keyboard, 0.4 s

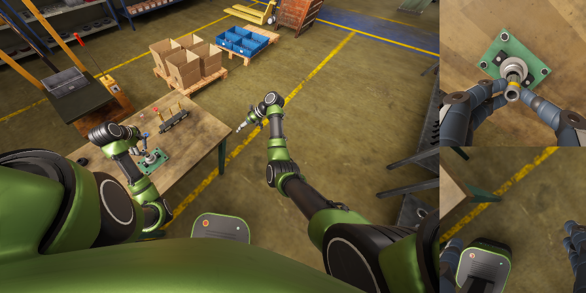R 180 708 542, -3 99 13, 97 0 25, 126, tips 0 -75 146, 12 74 147, -12 74 147. L -384 644 358, 1 100 -4, 14 4 99, 14, tips 0 17 144, 12 -15 146, -12 -13 147. Camera 779, 0 86 51, 100 0 0

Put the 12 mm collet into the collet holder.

L> f16 x14
